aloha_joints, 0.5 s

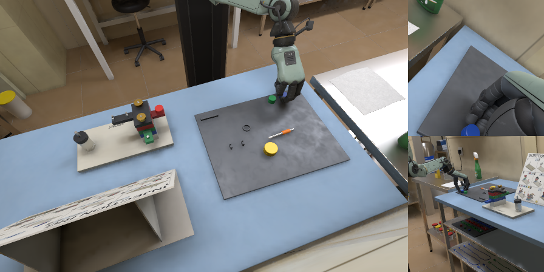R joints -61 0 92 -25 -64 44, 370 395 30, 0 0 -100, 93 38 0, 19, tips 20 35 149, 31 73 150, 8 72 150, -13 48 76. Torso joints 839. Base. Camera 936 246 600, -51 -14 -85, -20 98 -4
[-1.065, -0.006, 1.607, -0.435, -1.109, 0.775, 0.16, 0.020, 0.035, 0.149, 0.031, 0.073, 0.150, 0.008, 0.072, 0.150, -0.013, 0.048, 0.076, 0.839, 0.000, 0.000, 0.000]

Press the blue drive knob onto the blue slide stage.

[-1.058, -0.019, 1.688, -0.442, -1.186, 0.784, 0.02, 0.021, 0.042, 0.147, 0.031, 0.069, 0.149, 0.008, 0.068, 0.148, -0.013, 0.049, 0.070, 0.839, 0.000, 0.000, 0.000]
